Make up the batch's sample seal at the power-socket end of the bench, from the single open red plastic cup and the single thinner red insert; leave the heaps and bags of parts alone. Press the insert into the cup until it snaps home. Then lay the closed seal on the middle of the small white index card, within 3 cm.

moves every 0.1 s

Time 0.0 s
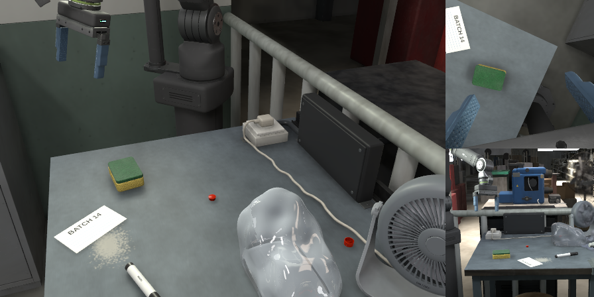C531 R419575472477597490418487556110

R500500500500500500488
R505503498499499500500
R513508494499497500475
R523514490498496500500
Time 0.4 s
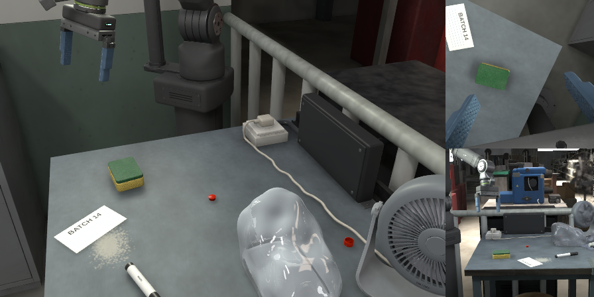C531 R423578470477597488417487554097

R533521486497495500464
R539525484497494499500
R541527483498493499487
R542527482497493499500
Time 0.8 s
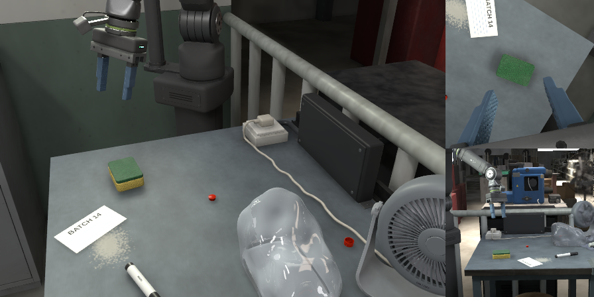C531 R440589463479596482412490546060

R541526482497493499487
R541527482497493498500
R540527483497494498487
R541529483497494498500
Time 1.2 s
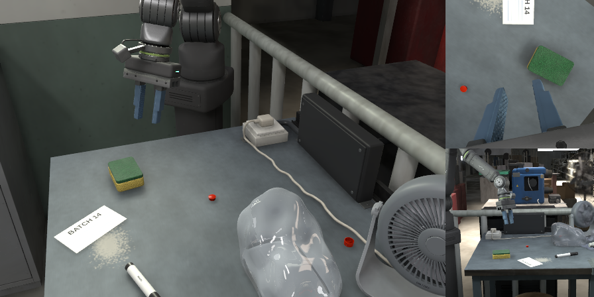C531 R459601455483596476408493538034

R539530484497494499500
R538532484497493499500
R536532484497493498500
R535533485497494498500
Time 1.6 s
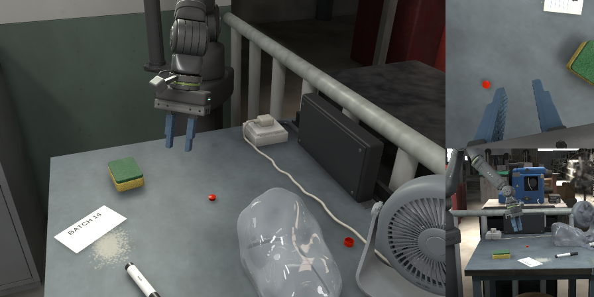C531 R475615448487595471404496528034

R535535486497494498500
R532536486497493498500
R526532488497493499500
R521526491497495499500
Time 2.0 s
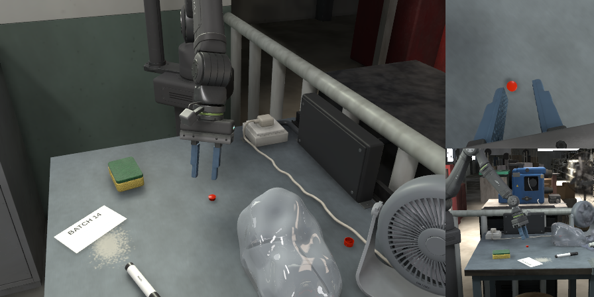C531 R488630442492594466402499519034

R514519495498496499500
R508511497
R503504499
hold
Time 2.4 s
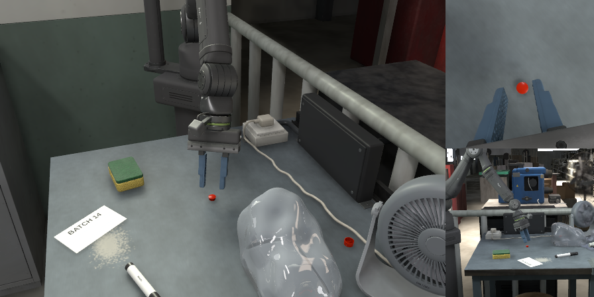C531 R492634441494593465401500516034

hold
R499506498499500500495
R499511497
R499513497
R499511498
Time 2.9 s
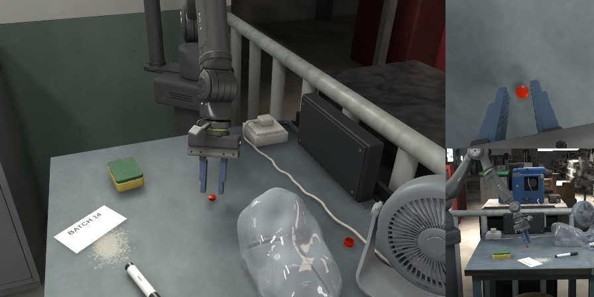C531 R491638440494593464401500516029

R500508499
R500506500
R500504500
hold
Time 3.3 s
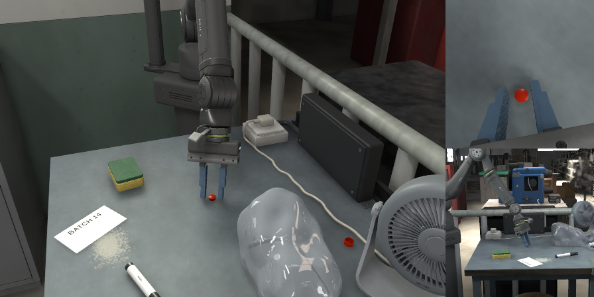C531 R491641440494593464401500516029

hold
R500499500500500500483
hold
hold
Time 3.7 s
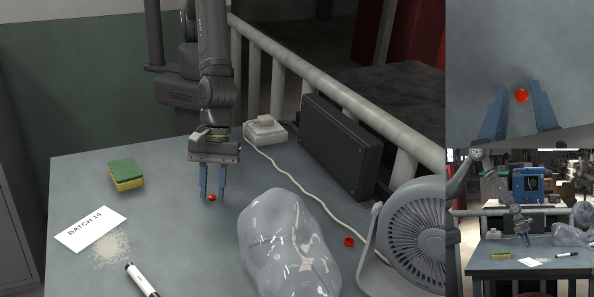C531 R491640440494593464401500516020

hold
R500500500500500500493
hold
hold
R500500500500500500504
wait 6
R506489498
R514478494
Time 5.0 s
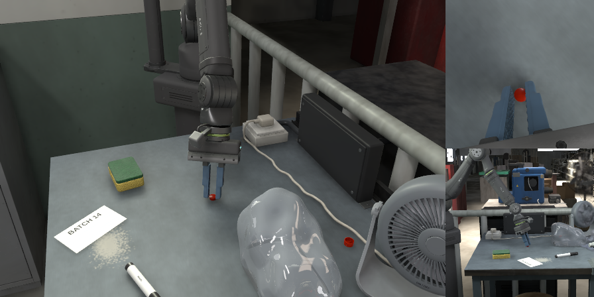C531 R492639440494593464401500516016

R526475489501499500500
R536476484502498500500
R544482481
R547489479501499499500
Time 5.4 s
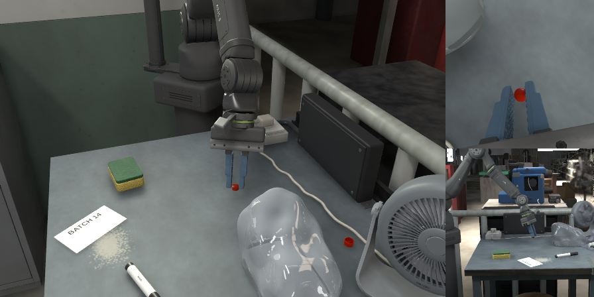C531 R507628433494594465401499515016

R548494478502498499500
R549497478
R548501479501499499500
R548503479501498500500
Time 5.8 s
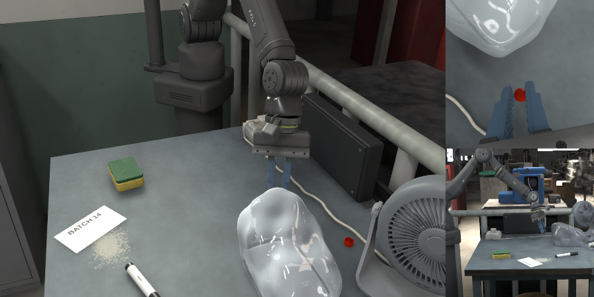C531 R528627424496594468401500513016

R548505479501498500500
R548508479501499499500
R544511480501499499500
R541514482
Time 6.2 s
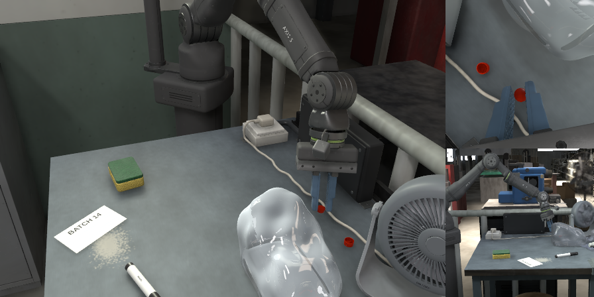C531 R549630415496595470401500511016

R532515486501499500500
R522513490
R510507495
R504502499499500499500
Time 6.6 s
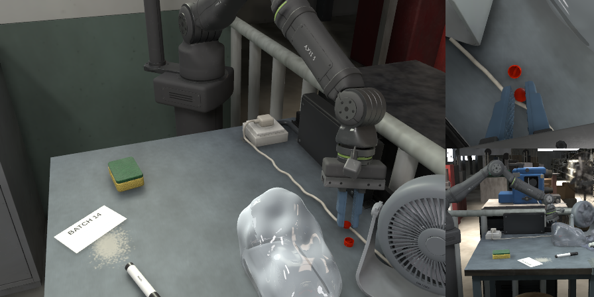C531 R559636410497596471400499510016

R500500500
hold
hold
hold
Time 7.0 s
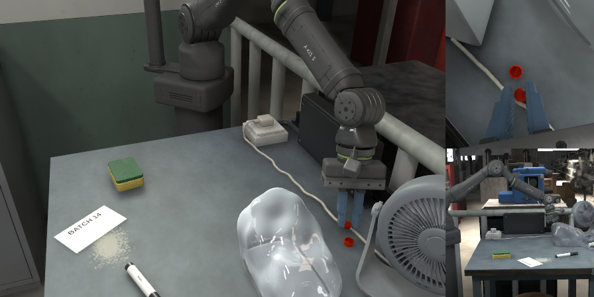C531 R559636410497595470400500510016

R500502493505500500500
R500503487510500499500
R499504487511500499500
R499504489509500499500
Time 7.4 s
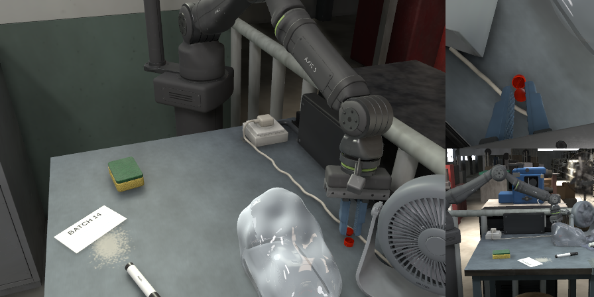C531 R559637405498598483400500510016

R500505491
R500504494
R500502496500500500500
R499501497
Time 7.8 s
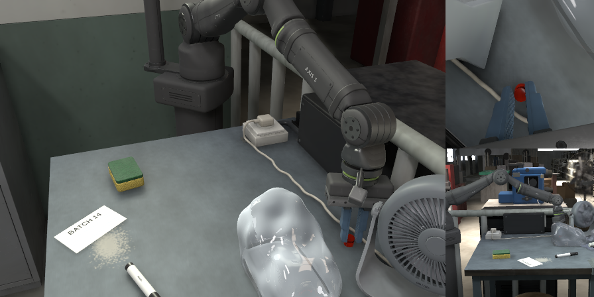C531 R559638403499599485400500510016

R499501498499500500500
R500501499497500500500
R500500500491500501500
R500500500486500502500
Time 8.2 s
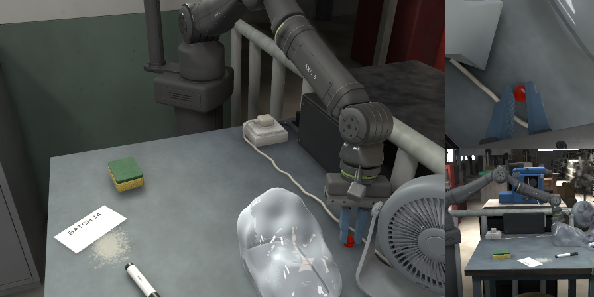C531 R559638402498597476401500510016

R501500501486500501500
R501500501489500501500
R500500501494500501500
hold
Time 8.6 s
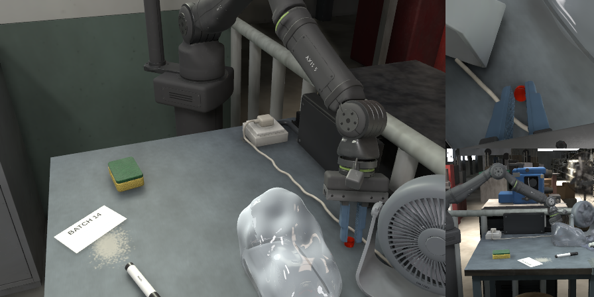C531 R559639403496593464400500510016

R500500500
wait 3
R500500500500500500510
R500500500500500500507
hold
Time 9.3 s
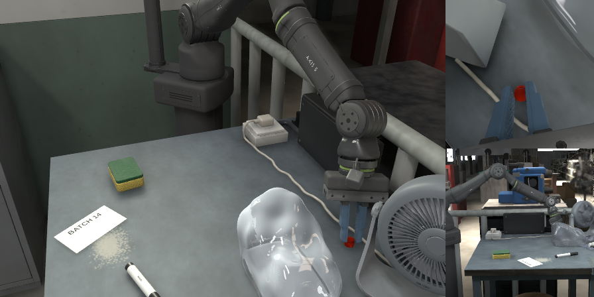C531 R559639403496593464400500510016

hold
hold
hold
R500499500
R500496499
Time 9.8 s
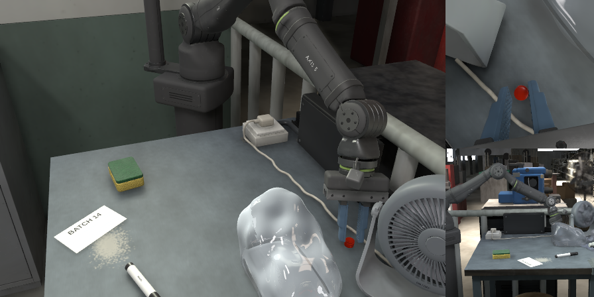C531 R559638403496593464400500510023

R500495499500500500484
R499498499
R499500499
R500500499
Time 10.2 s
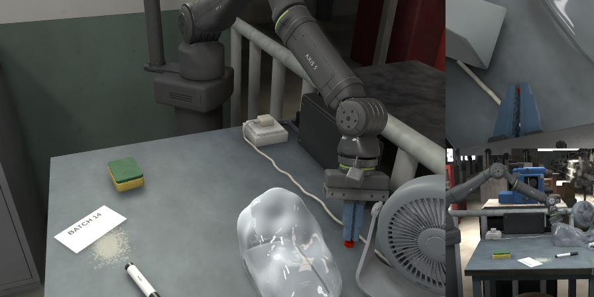C531 R559637402496593464400500510004

R500500500500500500495
R500500500
hold
hold
R500503500
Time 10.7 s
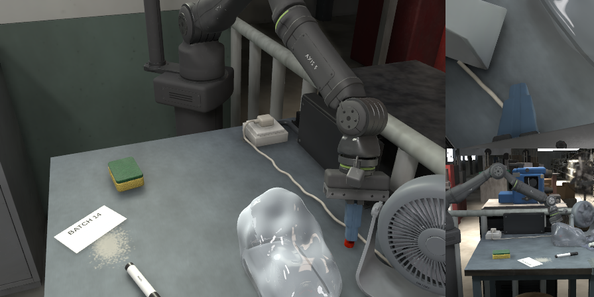C531 R559637402496593464400500510000

R500505500
R500506500
R500507500
R500510500
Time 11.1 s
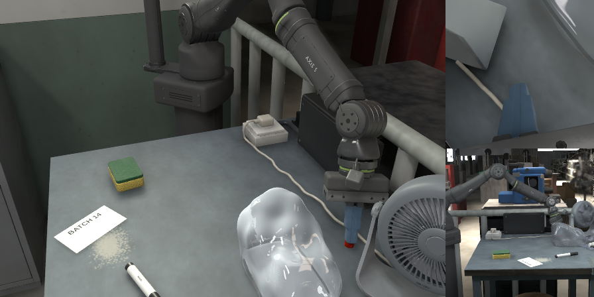C531 R559638402496593463400500510000

R500512500
R500513501
hold
hold
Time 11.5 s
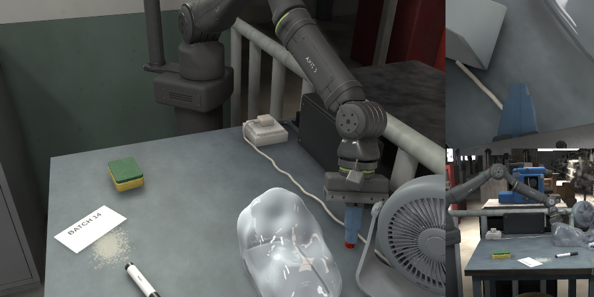C531 R559639402496593463400500510000

R499507501
R499503501501500500532
R499500501
R500497501
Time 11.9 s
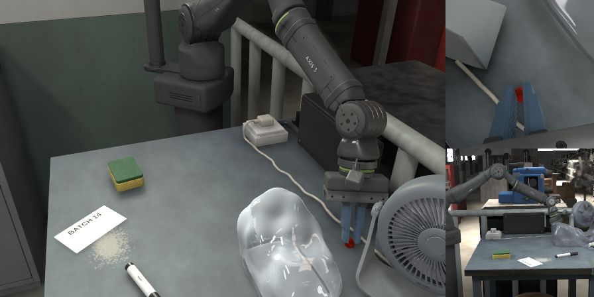C531 R559639402496593464400500510010

R500496502
R500497503
hold
R501499501
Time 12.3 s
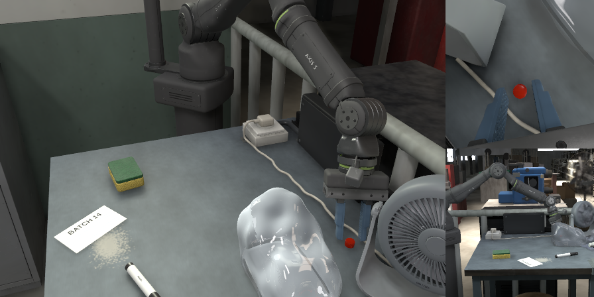C531 R559638403496593464400500510032

hold
hold
R500503499
R501507499
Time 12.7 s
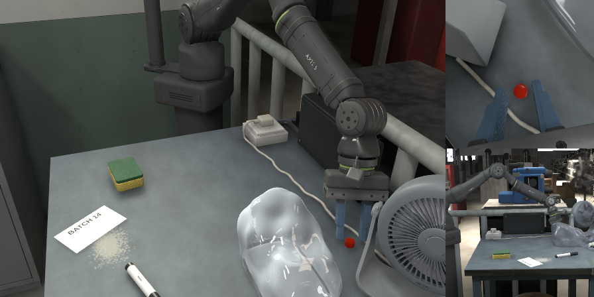C531 R559638403496593464400500510032

R501508500
R500507500
hold
hold
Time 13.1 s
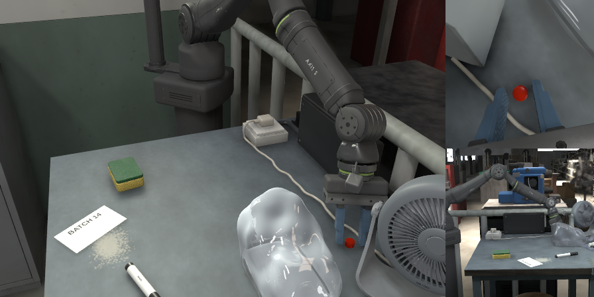C531 R559641403496593464400500510032

R500500500500500500481
hold
hold
hold
hold
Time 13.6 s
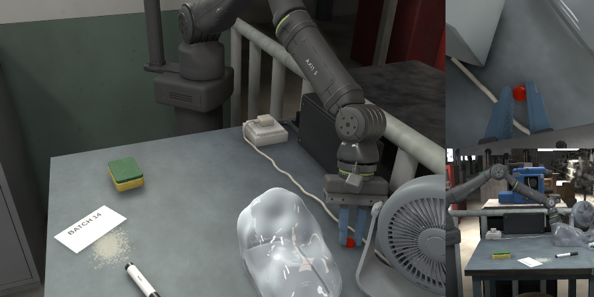C531 R559641403496593464400500510017

hold
hold
R500500500500500500493
R500500500500500500504
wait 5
R494492507
R486483515
R478477523500501500500
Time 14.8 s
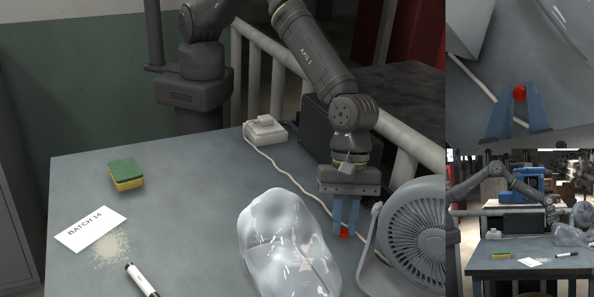C531 R555636407496593464401500510017

R471478530500502500500
R467481533500503500500
R464486534501505500500
R459491530501505501500
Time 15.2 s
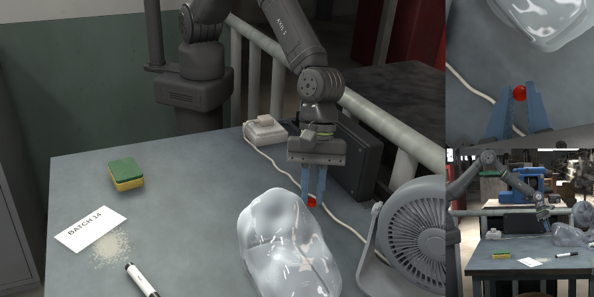C531 R540628422495593464401500516017

R454494524500505501500
R452497518500505500500
R450498514501505500500
R449499510501505500500
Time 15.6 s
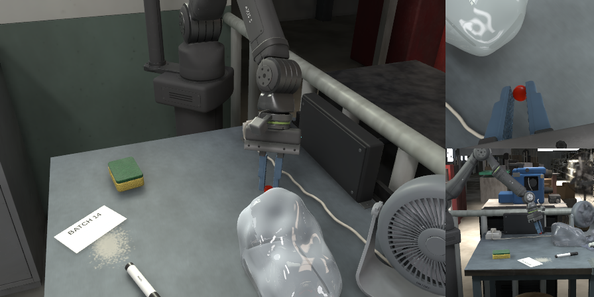C531 R519627429492593465403500523017

R449499508500505501500
R447500507500505501500
R448500506500505500500
R448500505500504500500
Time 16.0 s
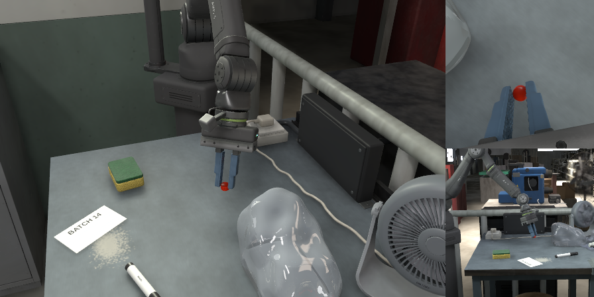C531 R496627432489593465405500530017

R448500505500504501500
R448501503500505501500
R448502501500505500500
R448504498500505500500
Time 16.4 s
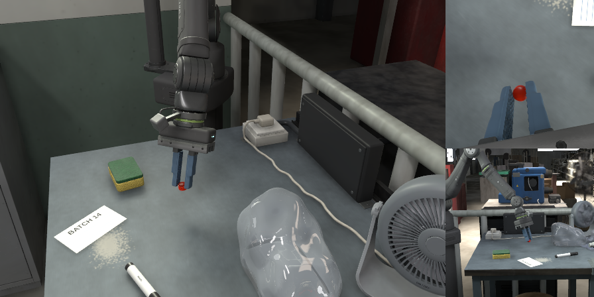C531 R473628433487593466407500536017

R448505495500505500500
R449507490500505501500
R451509487500505501500
R451511483500505500500
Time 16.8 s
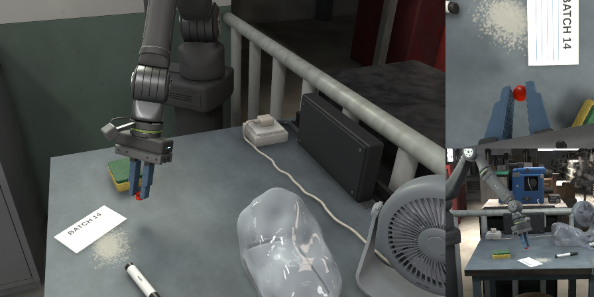C531 R450631429484593467410500543017

R455512481500504500500
R458513478499503501500
R463512478499502501500
R470511481500501500500
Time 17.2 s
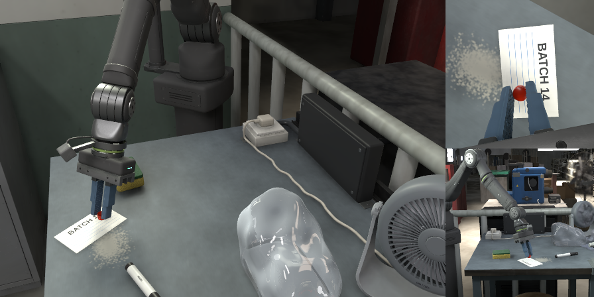C531 R432637419483593468412500547017

R480508487
R490506493
R497506498
R500505500
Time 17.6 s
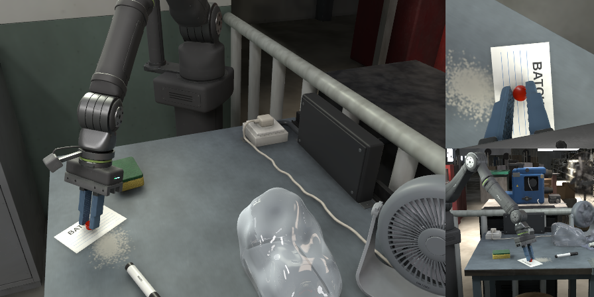C531 R428640417483593468412500547017

R501504500
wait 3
R500500500500500500519
hold
hold
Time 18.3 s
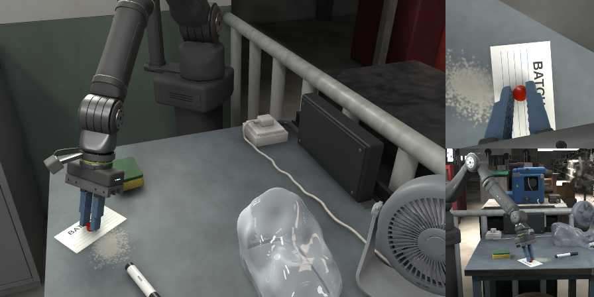C531 R429640416483593468412500547017

hold
hold
hold
R500496500
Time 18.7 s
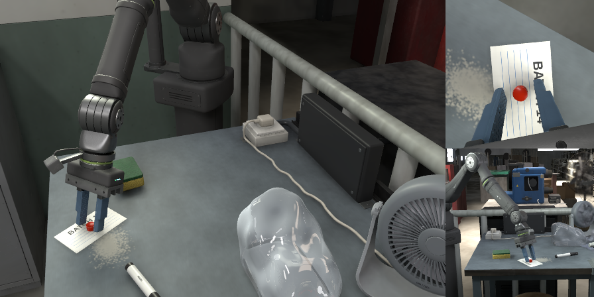C531 R429640416483593468412500547036

R500490500
R502481503
R504471508
R506466511
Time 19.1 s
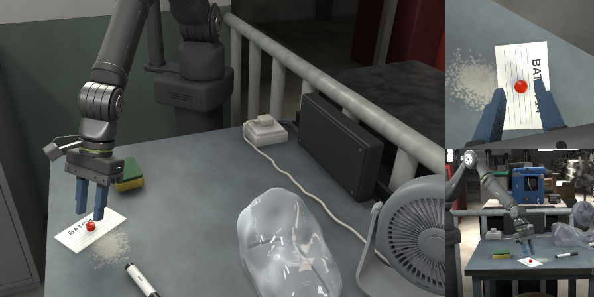C531 R429632418483593468412500547036

R506467512
R505472510
R504480507
R502489504
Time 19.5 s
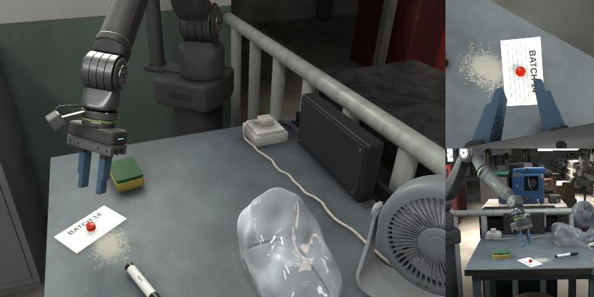C531 R432620422483593467412500547036

hold
hold
hold
R500500500
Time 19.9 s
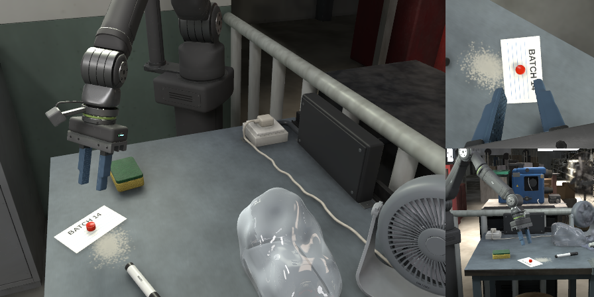C531 R432619423483593468412500547036

hold
hold
hold
hold
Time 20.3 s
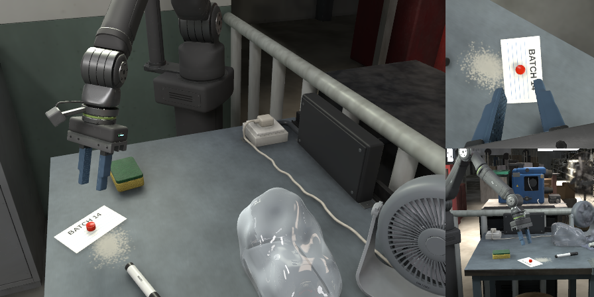C531 R432619423483593468412500547036

hold
hold
hold
hold
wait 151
done
